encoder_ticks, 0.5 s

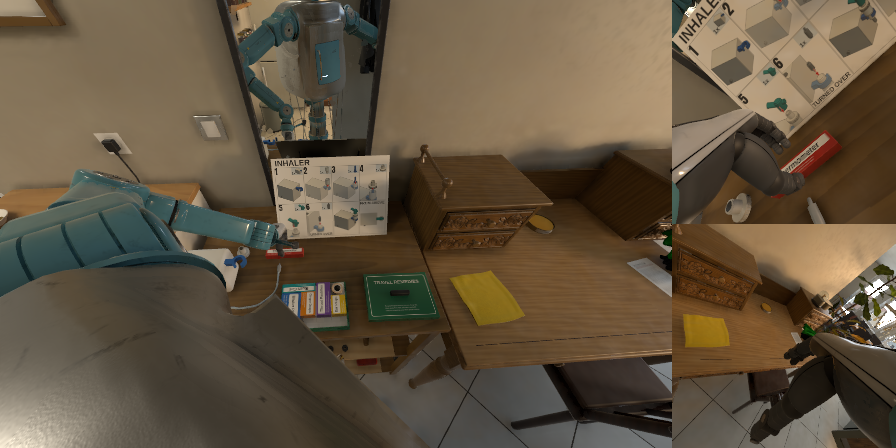R joints 29 62 -9 120 56 -87 30, 451 -371 344, 0 0 -100, 100 0 0, 96, tips 15 -12 123, 21 106 124, 4 106 125. L joints -6 75 -39 104 9 -52 107, 318 509 50, 0 0 -100, -70 -72 0, 42, tips 15 -18 124, 21 -75 125, 4 -75 125. Torso joints 432. Base. Head 42 48. Camera 91 53 688, 50 45 -74, 67 -74 0
2375,2755,1942,3411,2682,1062,2393,96,15,-12,123,21,106,124,4,106,125,1980,2900,1606,3228,2149,1461,3267,42,15,-18,124,21,-75,125,4,-75,125,432,0,0,2048,2525,2589

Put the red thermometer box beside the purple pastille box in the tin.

2375,2755,1942,3411,2682,1062,2393,96,15,-12,123,21,106,124,4,106,125,1992,2845,1598,3170,2119,1482,3247,27,15,-25,124,21,-65,125,4,-66,125,432,0,0,2048,2525,2589
